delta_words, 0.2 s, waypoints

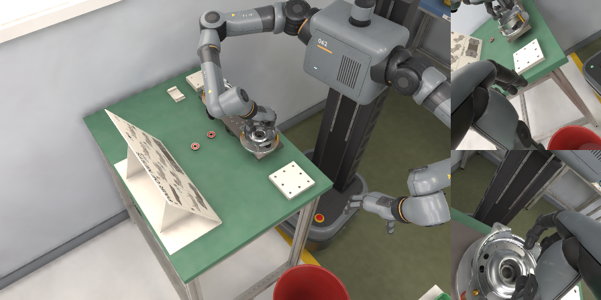R 98 1015 902, 0 100 0, 92 0 39, 22, tips 17 20 108, 26 73 109, 6 44 75, -13 40 67. L 387 983 533, 0 100 0, 70 0 -71, 96, tips 17 13 122, 29 -106 123, 6 -107 125, -18 -107 121. Base. Camera 1124, -2 78 62, 100 3 0

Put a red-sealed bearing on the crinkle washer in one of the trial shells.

R left 21 up 28 away 7 cw 4 open 1t500499500i500500500m500500500r500500500 L right 0 B500500500
